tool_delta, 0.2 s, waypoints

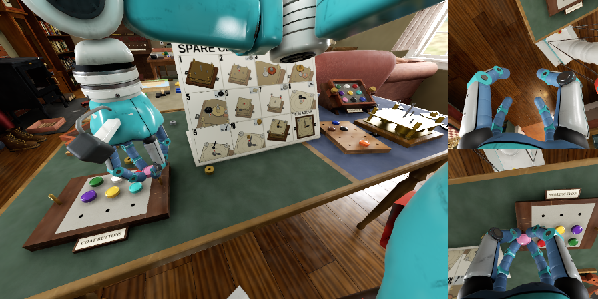R -129 182 185, 0 100 0, -84 0 54, 18, tips 0 -14 122, 15 0 122, 0 17 122, -16 0 122. L -446 -65 -48, 0 100 0, 80 0 60, 61, tips 0 37 123, 37 0 123, 0 -37 123, -37 0 123. Base. Head -37 37. Camera 271, 0 60 80, 100 0 0

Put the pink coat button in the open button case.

R578559503499501498486t500514491i478500486m500478487r522500487 L500501500500500500501t500500500i500500500m500499500r500500500 B499500501 E501500
